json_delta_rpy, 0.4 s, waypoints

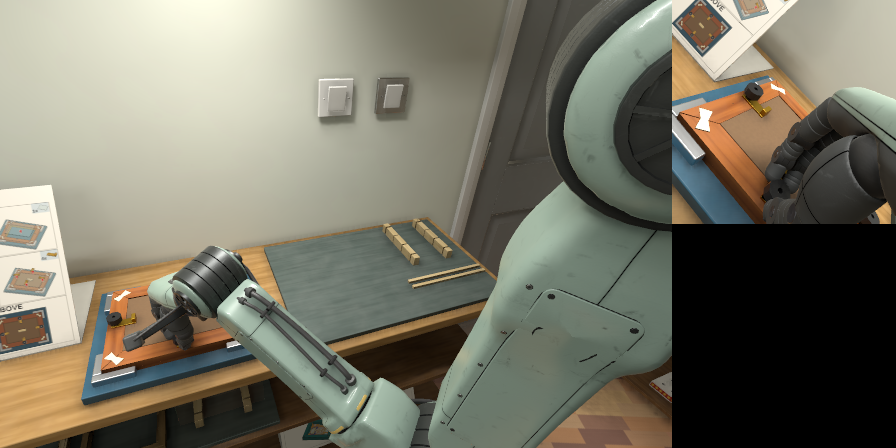R 527 228 68, 13 2 -99, 98 15 13, 14, tips 18 36 148, 31 68 149, 9 69 150, -13 52 67. Base. Camera 6 258 588, 71 -48 -52, -53 -85 5

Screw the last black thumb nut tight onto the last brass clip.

{"arm": {"position": {"x": -0.4, "y": 1.0, "z": 1.7}, "rotation": {"roll": 0.1, "pitch": -0.5, "yaw": -9.0}, "grip": 0.00, "thumb": {"thumb_x": 7.0, "thumb_y": 25.0, "thumb_z": -8.0}, "index": {"index_x": -2.1, "index_y": -11.7, "index_z": -4.3}, "middle": {"middle_x": -2.0, "middle_y": -15.0, "middle_z": -7.0}, "ring": {"ring_x": 0.0, "ring_y": -0.6, "ring_z": 0.1}}, "base": {"forward": 0.1, "left": 0.0, "turn_left": 0.0}}
